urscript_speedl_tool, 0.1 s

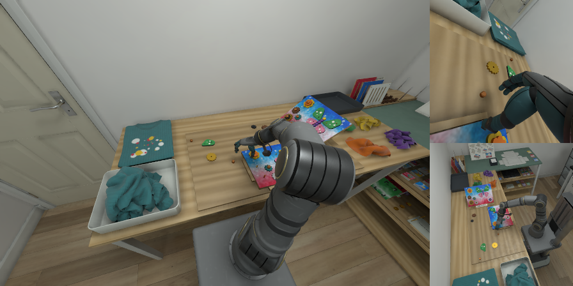R 139 526 436, 1 100 0, -86 1 51, 61, tips 13 2 104, 18 76 105, 4 76 105. Base. Camera 623, 0 72 69, 100 0 0

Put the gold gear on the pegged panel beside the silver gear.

speedl(in_tool([0.070, 0.233, 0.029, -0.03, 0.05, -0.07]), a=5)
rq_move(61)
set_thumb([0.000, 0.000, 0.000])
set_index([0.000, 0.000, 0.000])
set_middle([0.000, 0.000, 0.000])
set_base([0.000, 0.000, 0.00])
